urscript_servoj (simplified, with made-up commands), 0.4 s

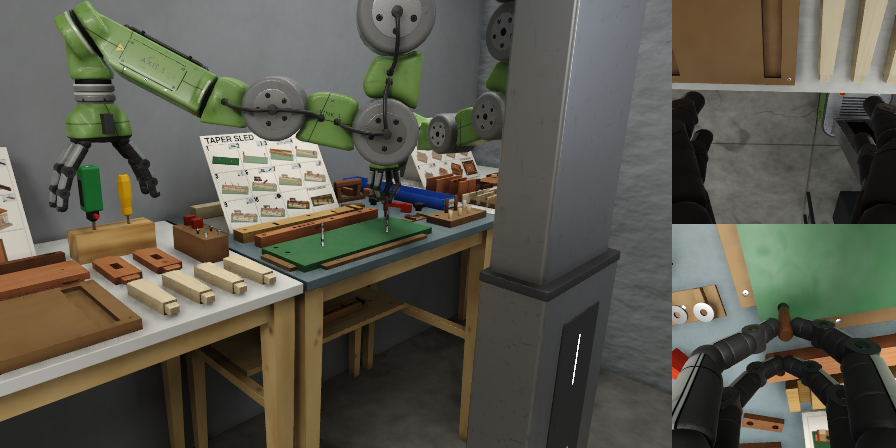R joints 16 12 48 41 135 126 37, 569 -340 80, 0 0 -100, 14 99 0, 6, tips 18 -9 146, 18 12 146, -18 4 145, -18 -6 145. L joints 45 3 86 28 71 -161 116, 411 528 243, 0 0 -100, 0 -100 0, 126, tips 18 74 147, 18 -74 147, -18 -74 147, -18 74 147. Torso joints 798. Base. Camera -465 826 436, 70 -66 -27, -68 -73 1
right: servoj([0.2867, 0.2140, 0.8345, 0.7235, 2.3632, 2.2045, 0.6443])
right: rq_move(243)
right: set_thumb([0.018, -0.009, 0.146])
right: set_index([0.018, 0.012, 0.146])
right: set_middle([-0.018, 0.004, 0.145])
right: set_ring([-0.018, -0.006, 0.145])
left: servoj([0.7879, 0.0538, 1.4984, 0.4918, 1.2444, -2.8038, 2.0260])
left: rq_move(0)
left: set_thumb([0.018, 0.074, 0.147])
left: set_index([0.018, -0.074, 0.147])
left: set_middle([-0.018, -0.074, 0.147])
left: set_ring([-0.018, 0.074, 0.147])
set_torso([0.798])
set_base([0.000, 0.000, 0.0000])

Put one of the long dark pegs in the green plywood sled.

right: servoj([0.2885, 0.2128, 0.8083, 0.7318, 2.3828, 2.1724, 0.6625])
right: rq_move(255)
right: set_thumb([0.018, 0.005, 0.139])
right: set_index([0.018, -0.009, 0.136])
right: set_middle([-0.018, -0.014, 0.135])
right: set_ring([-0.018, 0.012, 0.136])
set_base([0.000, 0.000, -0.0001])
